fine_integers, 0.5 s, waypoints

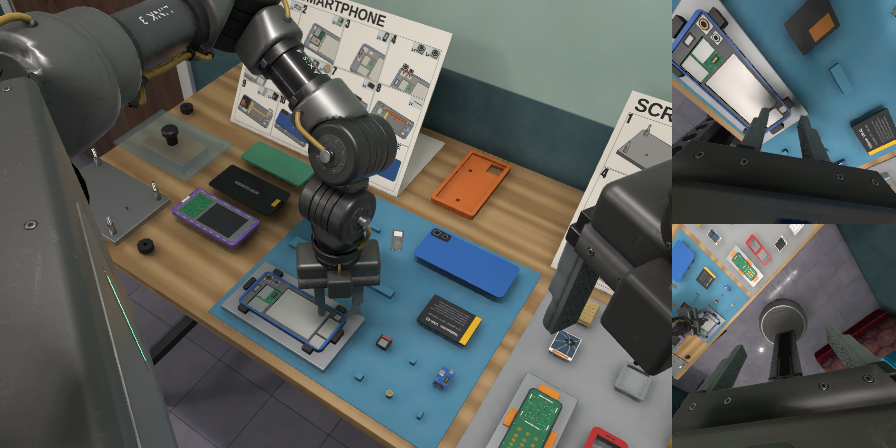R 375 -95 482, 0 0 -100, 0 -100 0, 110. L 387 310 50, 0 0 -100, 92 -38 0, 40. Base. Camera 162 -170 787, 29 62 -73, 90 -43 -1
37477,-9548,48191,31411,5,-6,11000,38672,31018,4984,26093,17450,27,4000,0,0,0

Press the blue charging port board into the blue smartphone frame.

37454,-9555,48187,31422,11,-7,11000,45675,19524,4436,18859,25161,-26,4000,-11,1,-4
